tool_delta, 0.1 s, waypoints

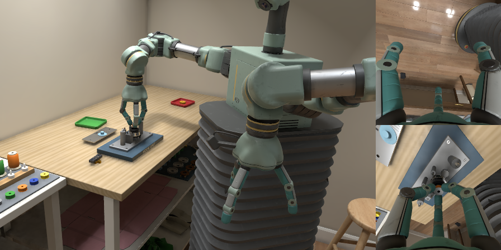R -173 454 1205, 0 100 0, 97 0 -24, 16, tips 0 -15 146, 14 8 147, -14 8 146. L 153 379 596, 0 100 0, -29 0 96, 142, tips 0 82 147, 71 -41 147, -71 -41 147. Base. Camera 555, 2 35 94, 100 -6 0

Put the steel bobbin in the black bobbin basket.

R500499509500500498486t500503499i495497497m504498498 L500500500500500500500 B500500500
